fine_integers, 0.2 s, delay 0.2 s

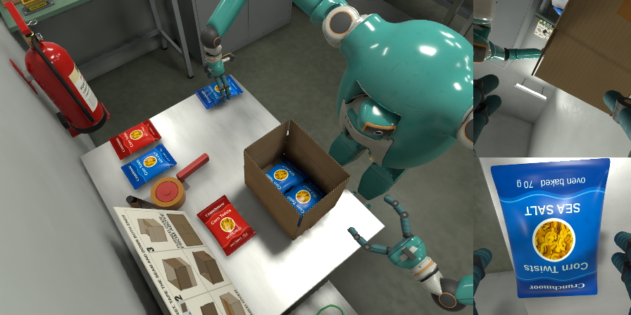R 346 -531 47, 0 0 -100, 8 100 0, 124, tips 0 -71 145, 12 70 146, -12 70 146. L 331 217 179, 2 -100 2, 90 1 -44, 106, tips 0 62 145, 12 -61 147, -12 -61 147. Base. Camera 761 280 987, -26 -45 -86, -82 57 -4
34552,-53122,4687,-1211,-31358,7,12450,0,-7145,14484,1151,7016,14634,-1152,7013,14606,33130,21702,17931,9345,15236,-15298,10622,0,6214,14514,1152,-6125,14682,-1151,-6112,14691,0,0,0

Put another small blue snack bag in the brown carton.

34662,-53100,1573,-1206,-31393,39,12440,0,-7147,14490,1151,7008,14642,-1151,7005,14615,33123,21711,17931,9346,15236,-15297,10662,0,6234,14509,1152,-6155,14694,-1152,-6148,14684,-1,1,0
